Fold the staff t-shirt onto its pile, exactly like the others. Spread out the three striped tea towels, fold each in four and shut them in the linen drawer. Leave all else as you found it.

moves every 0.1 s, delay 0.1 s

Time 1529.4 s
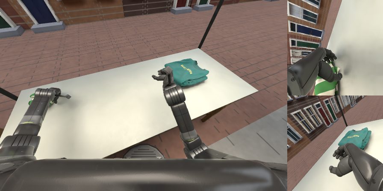C554 R518596358439543567574500567035t515522624i521572625m504571625r488572622l473574609e561629259 L330655354450587492522504403054t515488625i521419626m504419625r487418621l473417609e383601261 E500554

L492503498
L492502498
L491501497
L491500496
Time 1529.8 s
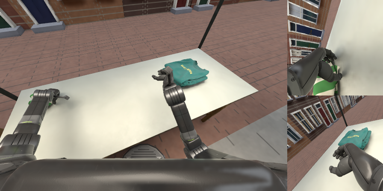C554 R518596358439543567574500567035t515522624i521572625m504571625r488572622l473574609e561629259 L326657353450587492522504402054t515488625i521419626m504419625r487418621l473417609e383600262 E500554

L490500496
L490500496
L490500496
L491500496
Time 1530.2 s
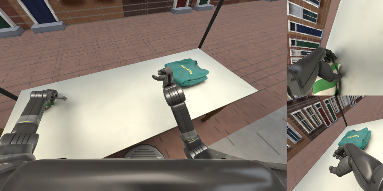C554 R518596358439543567574500567035t515522624i521572625m504571625r488572622l473574609e561629259 L322657351450587492522504402054t515488625i521419626m504419625r487418621l473417609e382599262 E500554

L492500497
L494501498
hold
hold
